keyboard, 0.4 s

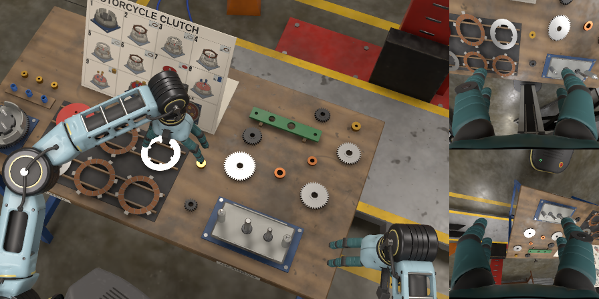R 301 1180 333, -13 98 15, -98 -15 13, 112, tips 19 -66 131, 19 66 131, -19 66 131, -19 -66 131. L -99 1210 612, 0 100 0, 96 0 -28, 112, tips 19 66 131, 19 -66 131, -19 -66 131, -19 66 131. Base. Camera 1466, 1 90 44, 100 -1 0

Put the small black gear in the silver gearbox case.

R> a32 f39 w37 i12 q22 j6
